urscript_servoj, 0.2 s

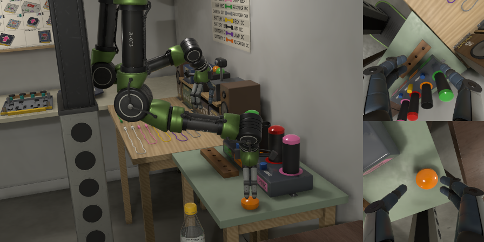R joints 19 -13 93 41 -80 85, 377 -247 63, 1 1 -100, -38 -93 -1, 67, tips 0 -43 145, 12 41 147, -12 41 147. L joints -8 -19 125 -27 -77 -137, 388 227 228, 0 0 -100, 81 59 0, 67, tips 0 43 146, 12 -41 146, -12 -41 146. Torso joints 815. Base. Camera -149 -1471 713, 24 92 -30, 96 -27 -6
servoj([0.3378, -0.2232, 1.6165, 0.7215, -1.4011, 1.4914]) # right
rq_move(120) # right
set_thumb([0.000, -0.043, 0.145]) # right
set_index([0.012, 0.041, 0.147]) # right
set_middle([-0.012, 0.041, 0.147]) # right
servoj([-0.1409, -0.3323, 2.1901, -0.4790, -1.3454, -2.3835]) # left
rq_move(120) # left
set_thumb([0.000, 0.043, 0.146]) # left
set_index([0.012, -0.041, 0.146]) # left
set_middle([-0.012, -0.041, 0.146]) # left
set_torso([0.815])
set_base([0.000, 0.000, 0.0000])

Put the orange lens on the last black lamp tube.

servoj([0.3574, -0.2209, 1.6051, 0.7125, -1.4089, 1.4707]) # right
set_thumb([0.000, -0.042, 0.145]) # right
set_middle([-0.012, 0.042, 0.147]) # right
set_index([0.012, -0.042, 0.146]) # left
set_base([0.000, 0.000, 0.0001])
